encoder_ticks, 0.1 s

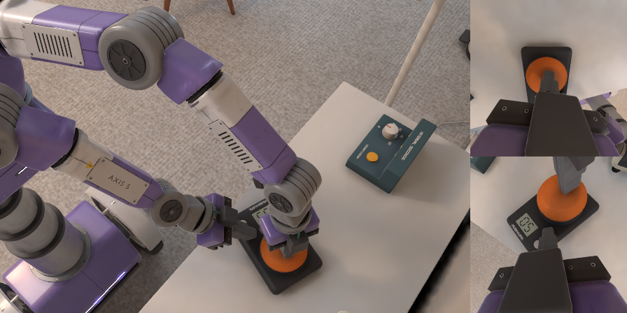R joints -52 94 -26 66 -33 -8 47, 527 285 52, 52 43 -73, 64 -77 0, 0. L joints 18 68 3 55 -22 49 -34, 613 297 91, 12 -7 -99, -50 -87 0, 0. Torso joints 322. Camera 704 37 908, -32 38 -87, 77 63 -1
1461,3123,1752,2797,1678,1960,2584,0,2249,2817,2085,2669,1797,2601,1657,0,322

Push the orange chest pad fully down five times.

1471,3128,1764,2786,1669,1971,2582,0,2250,2815,2087,2666,1799,2605,1653,0,322
